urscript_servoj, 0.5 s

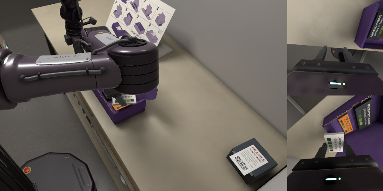R joints 94 23 -115 114 -73 -28 23, 440 -92 981, 37 -10 -92, 37 93 5, 55. L joints 90 57 -112 119 -71 -10 154, 377 230 967, 0 0 -100, 6 -100 0, 54. Torso joints 851. Base. Camera 198 -618 1665, 35 55 -76, 87 -48 6
servoj([1.6382, 0.4060, -2.0092, 1.9888, -1.2681, -0.4907, 0.3965]) # right
rq_move(128) # right
servoj([1.5791, 1.0011, -1.9515, 2.0832, -1.2404, -0.1783, 2.6871]) # left
rq_move(130) # left
set_torso([0.851])
set_base([0.000, 0.000, 0.0000])

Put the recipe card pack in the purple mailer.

servoj([1.5951, 0.1059, -1.9678, 1.7753, -1.2187, -0.4458, 0.1170]) # right
rq_move(151) # right
servoj([1.5816, 1.0018, -1.9499, 2.0856, -1.2435, -0.1757, 2.6890]) # left
set_torso([0.850])
set_base([0.000, 0.000, 0.0001])
